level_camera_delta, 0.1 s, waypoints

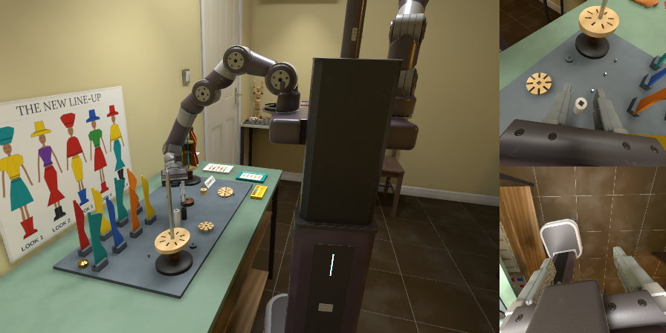R 601 271 1254, 0 100 0, 100 0 -10, 94. L -253 506 974, 20 64 -74, -97 1 -26, 36. Base. Camera 621, 1 35 94, 100 -2 0

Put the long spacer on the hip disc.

R500500500 L500520500500500500500 B500499500
